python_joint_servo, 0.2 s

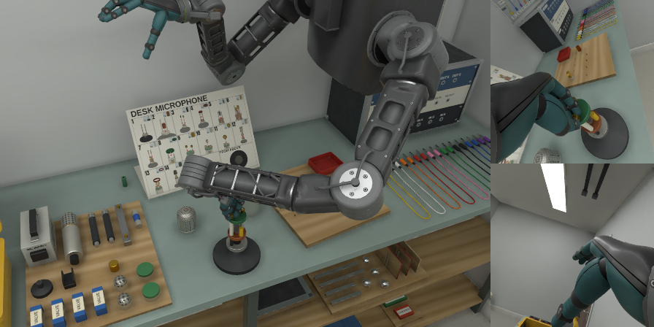R joints 36 15 -29 128 -6 -67 44, 583 -62 629, 76 31 -57, 61 -7 79, 96, tips 15 -12 123, 21 106 124, 4 106 125, -13 107 122. L joints 48 33 -70 85 92 -92 -105, 415 122 185, 0 1 -100, 88 48 1, 3, tips 14 -37 124, 24 -56 125, 6 -55 125, -10 -40 60. Torso joints 603. Base. Camera 734 885 1009, -33 -71 -62, -91 41 2
right.servo_j([0.624, 0.262, -0.508, 2.226, -0.104, -1.167, 0.771])
right.gripper.move(0.096)
right.move_thumb(0.015, -0.012, 0.123)
right.move_index(0.021, 0.106, 0.124)
right.move_middle(0.004, 0.106, 0.125)
right.move_ring(-0.013, 0.107, 0.122)
left.servo_j([0.841, 0.569, -1.213, 1.482, 1.600, -1.607, -1.827])
left.gripper.move(0.003)
left.move_thumb(0.014, -0.037, 0.124)
left.move_index(0.024, -0.056, 0.125)
left.move_middle(0.006, -0.055, 0.125)
left.move_ring(-0.010, -0.040, 0.060)
torso.move(0.603)
base.move(0.000, 0.000, 0.000)

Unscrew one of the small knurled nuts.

right.servo_j([0.625, 0.262, -0.509, 2.226, -0.105, -1.168, 0.771])
left.servo_j([0.733, 0.704, -1.124, 1.633, 1.593, -1.342, -1.453])
left.gripper.move(0.000)
left.move_thumb(0.017, -0.049, 0.120)
left.move_index(0.023, -0.050, 0.123)
left.move_middle(0.006, -0.051, 0.123)
left.move_ring(-0.010, -0.041, 0.057)
